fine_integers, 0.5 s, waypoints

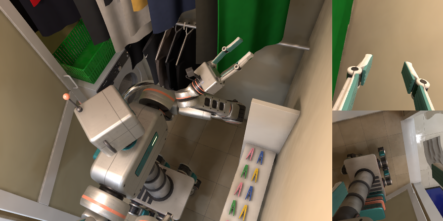R 339 -289 1301, 0 0 -100, 0 -100 0, 144. L 415 340 1700, 58 56 59, 73 -68 -7, 57. Camera 552 -280 2381, -35 40 -85, 89 42 -17
33857,-28914,130101,31412,-22,11,14389,41513,34043,169952,-10976,-3866,-20854,5650

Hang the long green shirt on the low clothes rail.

33863,-28900,130101,31417,-20,12,14400,33266,33868,168283,-10193,-5367,-19827,5651
